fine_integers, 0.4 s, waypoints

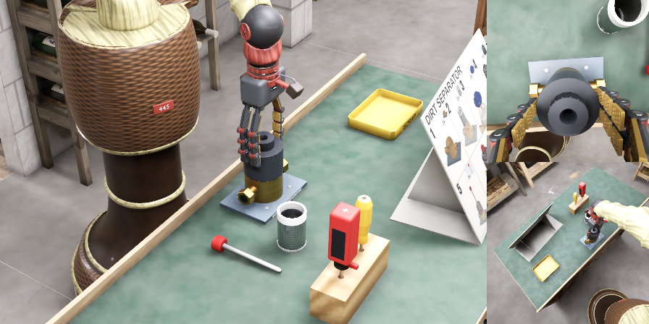R 694 6 133, 1 -1 -100, 38 -93 1, 84. Camera 1897 -739 1102, -71 41 -58, 52 85 -3
69396,644,13322,30718,6041,68,8415

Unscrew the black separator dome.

69172,729,13278,25683,17851,5,6957
